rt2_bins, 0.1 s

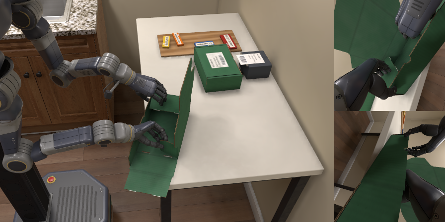R 528 -173 39, 71 -33 -62, 45 89 4, 0, tips 10 40 124, 21 52 126, 4 52 124, -13 50 121, -28 49 109. L 519 24 78, 35 23 -91, -82 54 -18, 48, tips 16 -19 124, 21 -82 126, 4 -83 125, -13 -84 122, -28 -83 110. Base. Camera 459 -928 973, 8 70 -71, 99 -12 0

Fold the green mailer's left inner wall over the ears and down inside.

0 128 128 128 128 128 128 255 128 128 128 128 128 128 128 128 128 128 128 128 128 128 128 128 128 128 128 128 128 162 128 126 128 128 130 128 128 130 128 128 130 128 128 130 128 128 128 128
